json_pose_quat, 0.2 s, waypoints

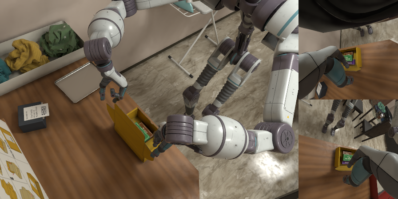R 783 -116 1021, 45 6 -89, -75 56 -35, 19, tips 21 30 153, 22 86 155, 9 55 93. L 778 190 1022, 46 -5 -89, 73 59 35, 19, tips 21 -30 153, 23 -86 155, 9 -55 93. Base. Camera 1103 406 1895, -43 -38 -82, -76 64 10
{"right": {"position": [0.783, -0.116, 1.021], "rotation": [0.220, -0.462, 0.855, -0.084], "gripper": 0.019, "thumb": [0.021, 0.030, 0.153], "index": [0.022, 0.086, 0.155], "middle": [0.009, 0.055, 0.093]}, "left": {"position": [0.778, 0.190, 1.022], "rotation": [0.221, 0.444, 0.864, 0.087], "gripper": 0.019, "thumb": [0.021, -0.030, 0.153], "index": [0.023, -0.086, 0.155], "middle": [0.009, -0.055, 0.093]}, "base": [0.000, 0.000, 0.000]}

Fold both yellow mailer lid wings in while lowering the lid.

{"right": {"position": [0.783, -0.117, 1.006], "gripper": 0.015, "thumb": [0.021, 0.035, 0.153], "index": [0.023, 0.082, 0.155]}, "left": {"position": [0.778, 0.189, 1.007], "rotation": [0.221, 0.440, 0.866, 0.088], "gripper": 0.016, "thumb": [0.021, -0.033, 0.153], "index": [0.023, -0.082, 0.155], "middle": [0.009, -0.055, 0.094]}}
